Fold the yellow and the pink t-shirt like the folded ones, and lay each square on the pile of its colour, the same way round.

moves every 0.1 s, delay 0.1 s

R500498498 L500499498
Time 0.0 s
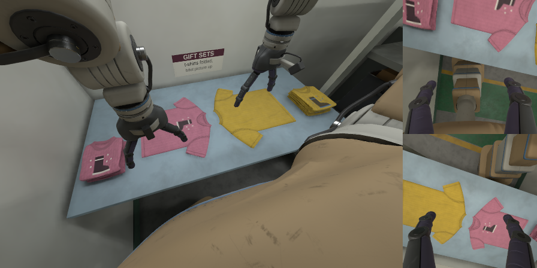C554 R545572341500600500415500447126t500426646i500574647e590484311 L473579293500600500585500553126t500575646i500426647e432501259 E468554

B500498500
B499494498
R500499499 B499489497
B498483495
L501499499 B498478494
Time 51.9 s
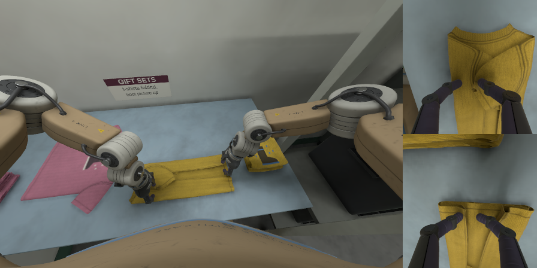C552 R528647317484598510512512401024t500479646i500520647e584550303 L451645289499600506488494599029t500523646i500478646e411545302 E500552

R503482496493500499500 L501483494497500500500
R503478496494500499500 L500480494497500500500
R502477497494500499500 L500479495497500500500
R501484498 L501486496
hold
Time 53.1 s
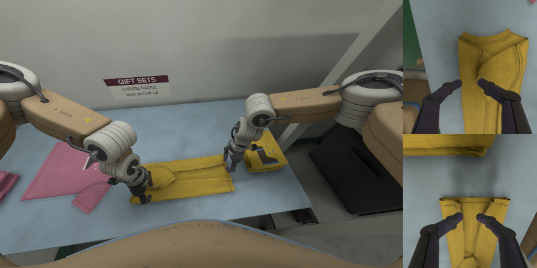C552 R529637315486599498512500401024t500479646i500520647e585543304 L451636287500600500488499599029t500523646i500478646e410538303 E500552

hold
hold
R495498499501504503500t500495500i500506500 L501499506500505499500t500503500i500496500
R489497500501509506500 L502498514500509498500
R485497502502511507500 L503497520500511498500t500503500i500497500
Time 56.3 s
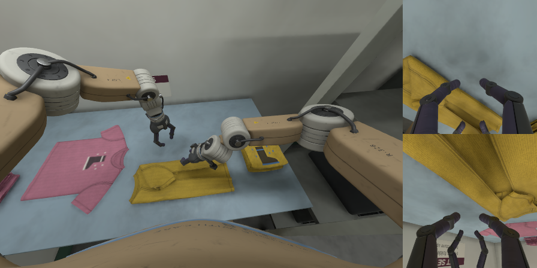C552 R486633324453581536439500421036t500473646i500526647e573561302 L460633344507600495561500579036t500527646i500474647e430535306 E500552

hold
B500501497
B498502490
B496505478
R500498498 B493508467
B491511455
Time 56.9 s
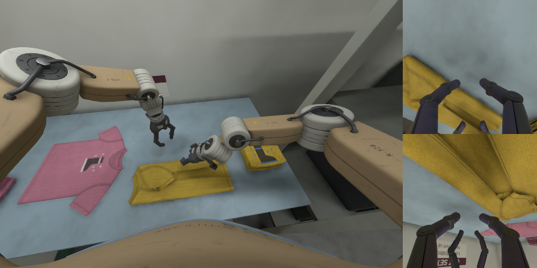C552 R486633323453581536439500421036t500473646i500526647e573561301 L460633344507600495561500579036t500527646i500474647e429535305 E500552

B490512447
B489515437
L500499499 B487516430
B486517426
B486518423
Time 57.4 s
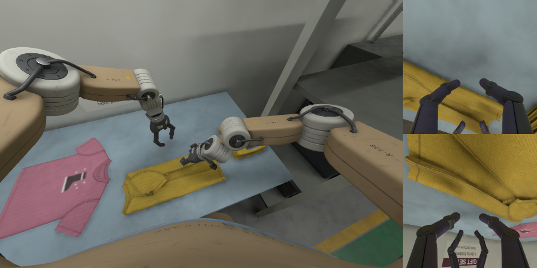C552 R486633324453581536439500421036t500473646i500526647e574561299 L460633344507600495561500579036t500527646i500474647e431535307 E500552

B486520419
B486519421
B486519421
B486518426
B487516432
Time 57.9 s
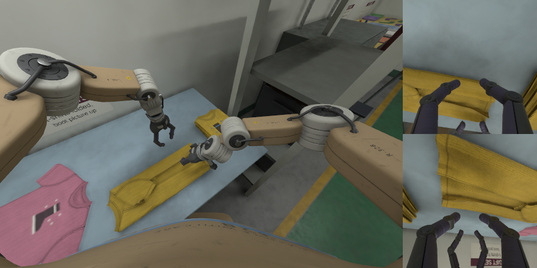C552 R486633324453581536439500421036t500473646i500526647e573561302 L460633344507600495561500579036t500527646i500474647e430535306 E500552

B489514438
B490512446
B492510456
B494508467
B496505480
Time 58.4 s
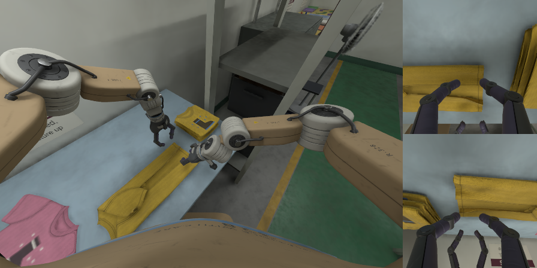C552 R486633324453581536439500421036t500473646i500526647e573561301 L460633344507600495561500579036t500527646i500474647e430535306 E500552

B498502491
hold
hold
R503504499 L501504498 B500500500
R504510500 L501510498
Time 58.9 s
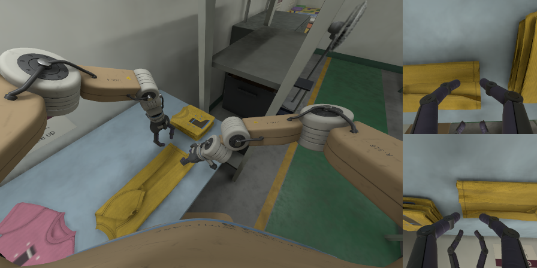C552 R486633324453581536439500421036t500473646i500526647e572561302 L460633344507600495561500579036t500527646i500474647e430535306 E500552

R505513500 L502513498
R505513500 L502512499e507517499
R504512500 L501511499
R503512499500499500500 L501511498500499500500
R503511499 L501511498
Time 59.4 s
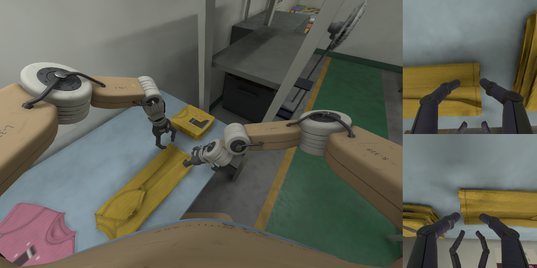C552 R488640324453581536439500421036t500473646i500526647e574564300 L460640344507600495561500579036t500527646i500474647e432541305 E500552

R502510500 L501511498
R501511499 L500510498
R500510499 L500509498
R500509499 L500509499
R501509499 L500509498e507515497
